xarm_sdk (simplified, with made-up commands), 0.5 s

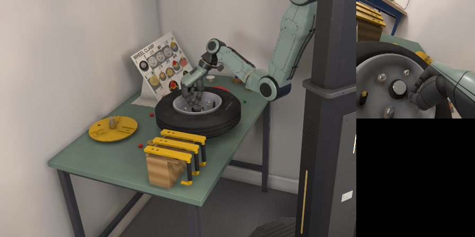R 536 218 845, -1 0 -100, 24 97 0, 0, tips 25 45 147, 23 69 149, 8 54 84, -13 50 74. Base. Camera -955 908 1647, 82 -33 -47, -42 -91 -8
arm.set_servo_cartesian([535.6, 218.3, 845.1, 180.0, -0.5, 166.2])
arm.set_gripper_position(0)
arm.move_thumb(25.3, 44.8, 147.3)
arm.move_index(22.6, 68.8, 149.3)
arm.move_middle(8.3, 54.3, 83.8)
arm.move_ring(-13.5, 50.3, 74.3)
base.move(0.0, 0.0, 0.0)

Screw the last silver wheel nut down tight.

arm.set_servo_cartesian([541.7, 216.1, 846.0, 179.9, 0.0, 165.7])
arm.set_gripper_position(86)
arm.move_thumb(21.4, 35.3, 148.9)
arm.move_index(20.9, 77.3, 149.9)
arm.move_middle(8.3, 54.2, 83.4)
arm.move_ring(-13.5, 50.3, 74.4)
base.move(0.2, 0.0, -0.1)
